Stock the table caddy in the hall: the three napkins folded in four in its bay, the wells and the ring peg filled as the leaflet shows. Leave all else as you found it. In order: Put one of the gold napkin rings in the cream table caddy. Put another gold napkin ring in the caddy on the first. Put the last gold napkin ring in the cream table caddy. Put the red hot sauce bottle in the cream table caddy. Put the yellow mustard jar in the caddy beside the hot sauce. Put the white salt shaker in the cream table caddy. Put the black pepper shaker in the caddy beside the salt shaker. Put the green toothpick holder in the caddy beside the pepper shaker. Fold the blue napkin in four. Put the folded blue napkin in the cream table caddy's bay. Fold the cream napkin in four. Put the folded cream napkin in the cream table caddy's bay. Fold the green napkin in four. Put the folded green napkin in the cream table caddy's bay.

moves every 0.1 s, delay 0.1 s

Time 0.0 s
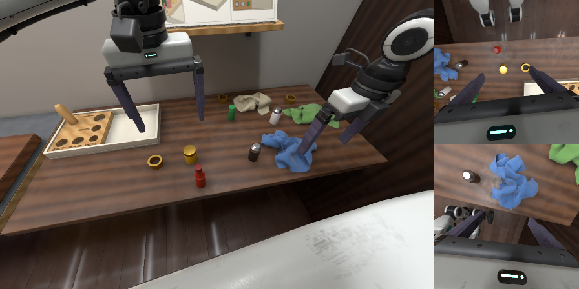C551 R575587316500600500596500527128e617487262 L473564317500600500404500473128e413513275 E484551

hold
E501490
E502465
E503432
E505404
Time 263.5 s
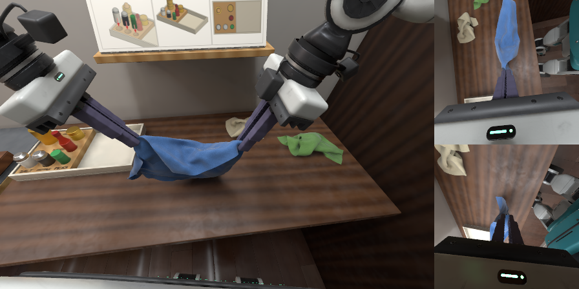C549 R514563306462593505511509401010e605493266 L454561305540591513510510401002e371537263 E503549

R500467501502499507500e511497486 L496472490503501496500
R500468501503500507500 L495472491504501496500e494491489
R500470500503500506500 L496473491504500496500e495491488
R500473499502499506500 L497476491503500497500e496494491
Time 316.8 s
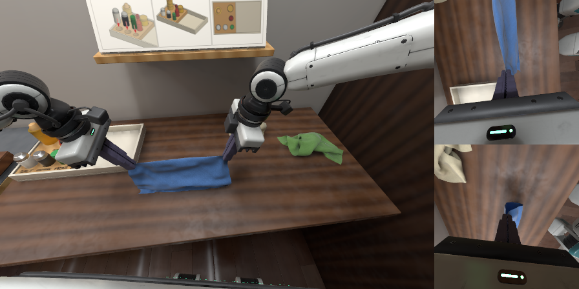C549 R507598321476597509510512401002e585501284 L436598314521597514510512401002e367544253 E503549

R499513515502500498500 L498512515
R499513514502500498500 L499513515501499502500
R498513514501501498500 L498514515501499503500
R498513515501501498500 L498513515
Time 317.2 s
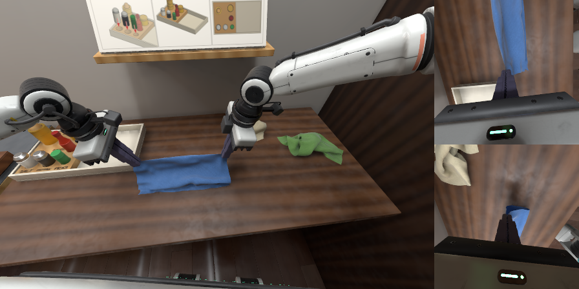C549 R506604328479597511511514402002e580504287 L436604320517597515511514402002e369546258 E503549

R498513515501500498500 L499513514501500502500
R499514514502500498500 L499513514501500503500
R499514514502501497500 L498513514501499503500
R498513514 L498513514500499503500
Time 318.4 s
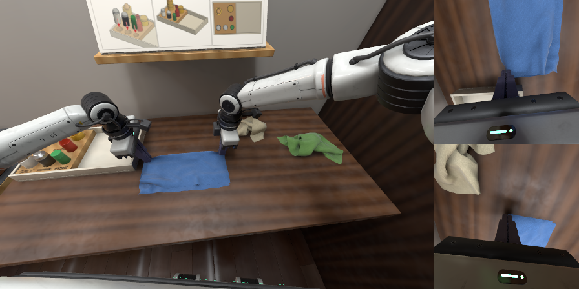C549 R505622344491599513510514402002e564519295 L434622336506599515510514402002e379555270 E503549

hold
hold
R500500500
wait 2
R500500503500500499510 L499501503500500500510
R499501507500500499513 L498501507500500500513
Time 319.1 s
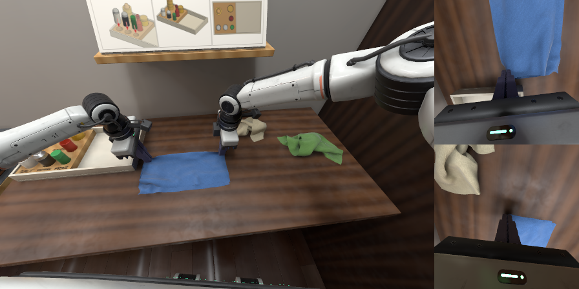C549 R504622344491599513510514402002e563520295 L434622336506599515510514402002e379556271 E503549

R499501508500500500500 L499501509
R499501508500500501521 L500500508500500500521
R499500508 L499500508
R499501508500500500507 L499500508500500500507
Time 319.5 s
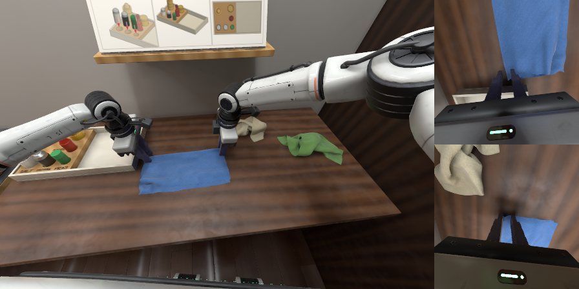C549 R504623348491599513510514401023e562523295 L433623340506599515510514402023e381556273 E503549

R499501508 L499500508
R499500507 L500500507
R499500505 L500500505
hold
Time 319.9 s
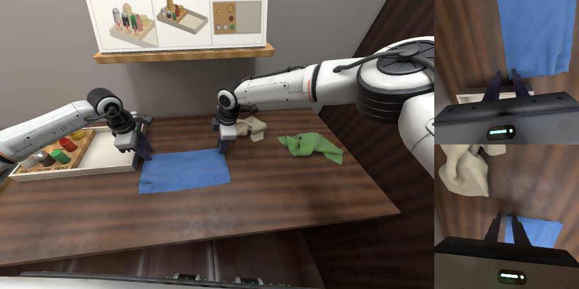C549 R504623351491599513510514401030e560525296 L433623343506599514510514401030e383557275 E503549

R500500500
hold
hold
R500497500502500500500 L500498500502500500500
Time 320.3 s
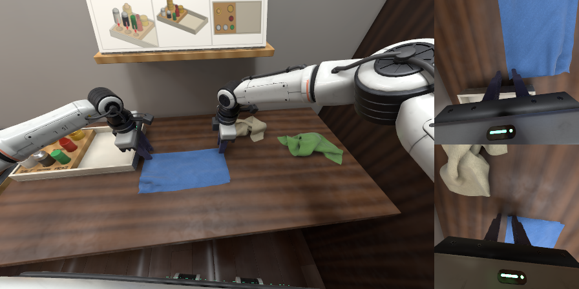C549 R504623351491599513510514402030e560525296 L433623344506599515510514402030e383557275 E503549

R500493499503500501505 L499494499503500500505
R502488497504500501500 L499488497504500500500
R504484494504500501509 L500485496504500499509
R505483490503500501500 L502483494503500499500
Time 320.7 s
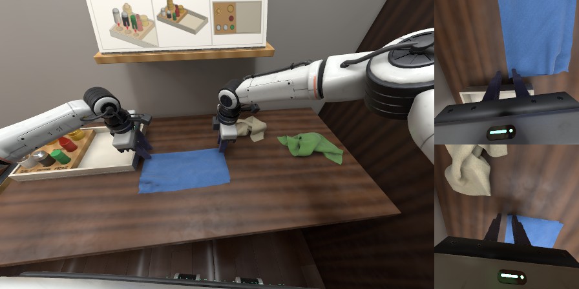C549 R504620350490598517510518402030e562521295 L433620343506598519510518402030e381556273 E503549

R507483486501500501513e513478494 L502483492502500499504
R507483484e514478492 L502483490
R507483484500500501500e513480492 L502483489
R507485485e513485493 L502485490
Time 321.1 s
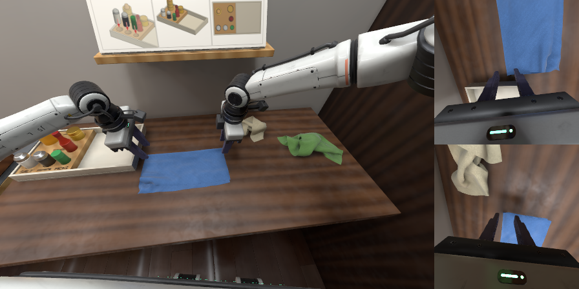C549 R507612345489597520510521403043e568511292 L434612339507597522511521403043e378553270 E503549

R506487486e511488494 L501487491
R504491490e507491495 L501490493
R502494494e504494497 L501494496
R502497497e503497498 L501498498
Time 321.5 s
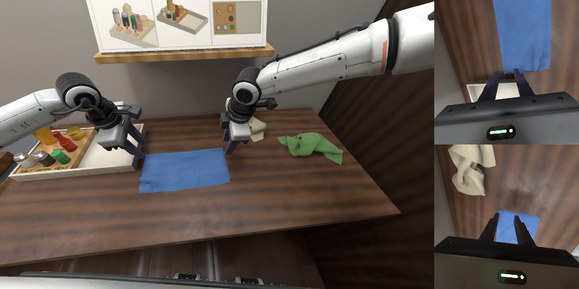C549 R509606339488597520510522403043e573505289 L434606336507597522511521403043e376551269 E503549

Re501499499 L500499500500500499500
hold
L500500500
hold
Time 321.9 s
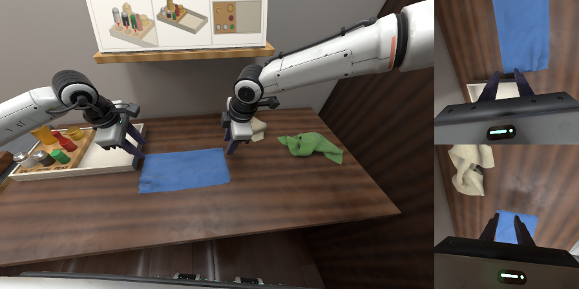C549 R510605338488597520510521403043e574504289 L434605335508597522511521403043e376550268 E503549

hold
R501500497500497499500 L504500500500498500500
R504500494501495498500 L508500500500495499500
R508500490502492496500 L515500500500492498500
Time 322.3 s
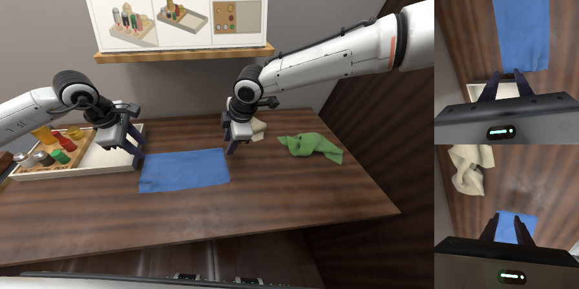C549 R510605337488597520512521403043e574504289 L435606335508597522512521403043e376550269 E503549

R511501485502489495500 L521500499499488497500
R513501483502486493500 L525500499499486497500
R514500482502485492500 L527500499500485496500
R513500481503485492500 L528500499500484496500
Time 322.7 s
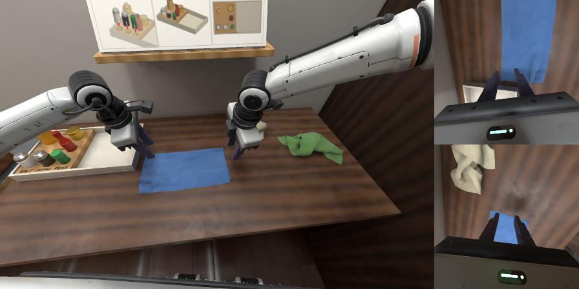C549 R514606332492597521529523407043e576501287 L444606335508597522529519406043e380553273 E503549

R513500481503485493500e510496496 L527500499499484496500
R514501481502485493500e511499497 L528500499499484496500
R514501481502486492500e510500497 L528501499500484496500
R513500482503485492500e511502497 L527500499500485496500
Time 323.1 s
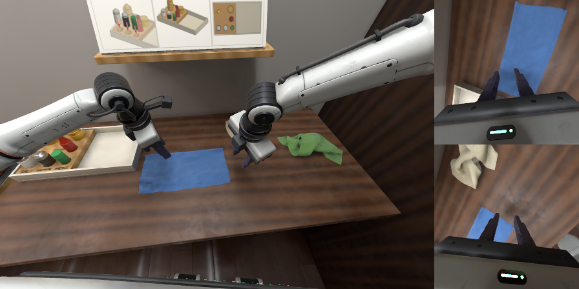C549 R520606323498597525552522418043e580499284 L456606334508597524552516416043e388556280 E503549

R513500482503485492503 L527500499499485496503
R514500481502486492500 L527500499499484496500
R514500481502485492500e508498496 L527500499500484497500
R513500482502485492500e511504498 L527500499500484497500
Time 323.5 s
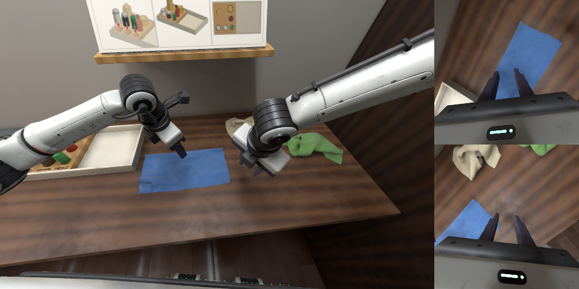C549 R526606315504596529572518433043e583497283 L468606334508597525572512431043e397559286 E503549

R513501482503485493500 L528500500500484496500
R513501481503485493500 L527500500499484496500
R513499482503486492500 L527500499499485496500
R513500482502486492500 L528499499500485496500
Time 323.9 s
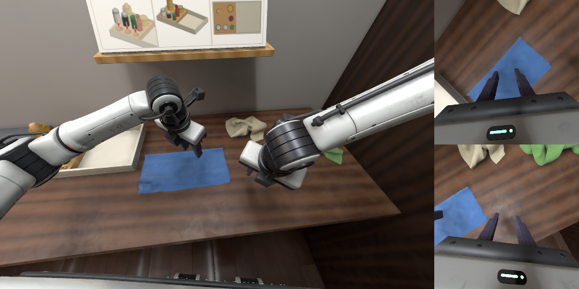C549 R532606306507594535587511453046e587497281 L480606333507596525587507451046e408562291 E503549

R512500483502486492500 L528500499500485496500
R509500486502488494500 L531500499500488497500
R505500489501491496500 L536500498500491498500
R503500493501495497500 L541500498500494499500
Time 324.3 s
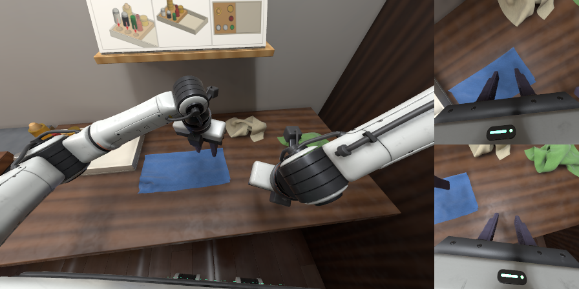C549 R537606299509591540596503473046e587495279 L493606333506596526596502471046e420564295 E503549

R500500496 L545500498
R497501498 L546500498
R496501499 L547500498
R496500499 L548500498
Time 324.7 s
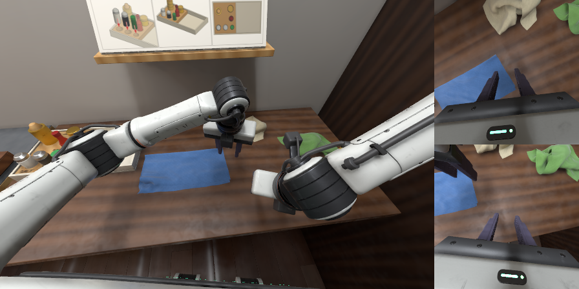C549 R537606297509591541597500477046e585494280 L513606332505596526597501476046e439563298 E503549

R496500499 L548500498
R496500499 L545500499
R497500500 L539500499
R498500500 L529499499e524491495
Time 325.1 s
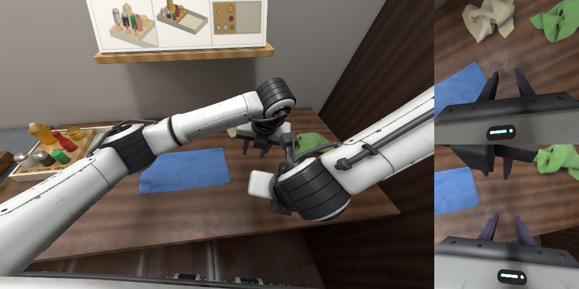C549 R535606297509591541597500477046e584495281 L533606331505596526597501477046e459558297 E503549

L519500499e513490498
R499500500 L509500500e504493500
Le499497501
L500500500500500499500
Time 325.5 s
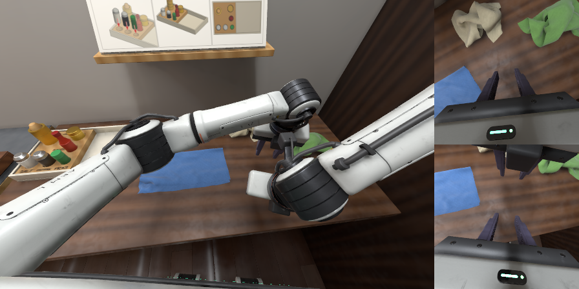C549 R534606297509591541597500477046e583495281 L542606330505596526597501476046e467554295 E503549

hold
hold
B494500500
B483500500
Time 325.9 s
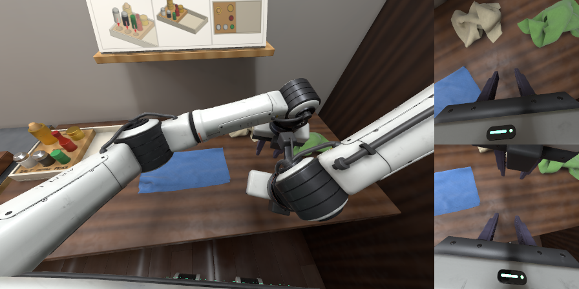C549 R534605297509591541597500477046e583494281 L543606330506596526597500476046e466554296 E503549

B470500500
B459500500
B450500500
B444500501
